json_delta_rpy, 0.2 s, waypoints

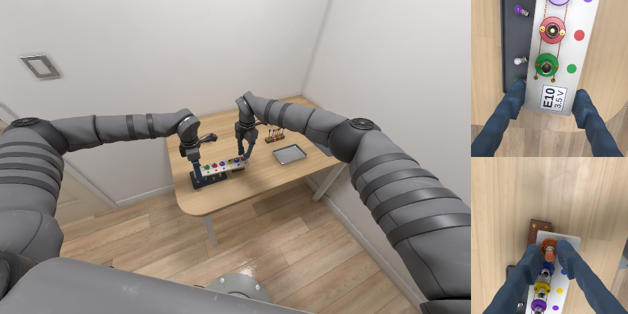R 616 63 899, 1 3 -100, -67 -74 -3, 19. L 502 253 875, 0 0 -100, -88 -48 0, 59. Camera 99 14 1427, 68 12 -73, 17 -99 0

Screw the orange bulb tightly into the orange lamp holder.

{"right": {"position": {"x": 0.1, "y": -0.2, "z": 0.0}, "rotation": {"roll": -0.9, "pitch": -0.9, "yaw": 35.5}}, "left": {"position": {"x": 0.0, "y": 0.0, "z": 0.1}, "rotation": {"roll": -0.3, "pitch": -0.1, "yaw": 0.0}, "grip": 0.41}}
